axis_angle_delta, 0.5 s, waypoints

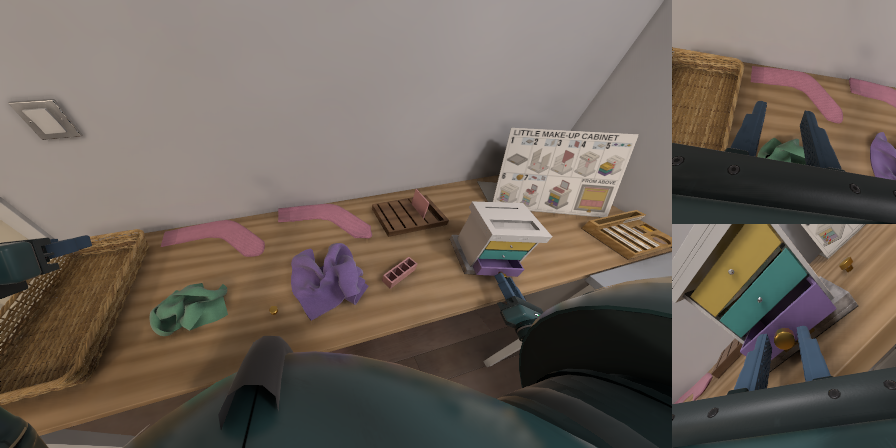R 316 -563 41, 95 -30 0, -27 -82 -50, 29. L 465 355 301, 83 -8 -55, -10 -100 0, 38. Base. Head -15 44. Camera 109 -21 587, 70 -19 -69, -26 -97 0

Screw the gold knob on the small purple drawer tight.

right position: 0.0 0.0 0.0; rotation: -0.95 0.31 0.00 57.5
left position: 0.0 0.0 0.0
base: 0.0 0.0 0.0
head: 0.1 0.0
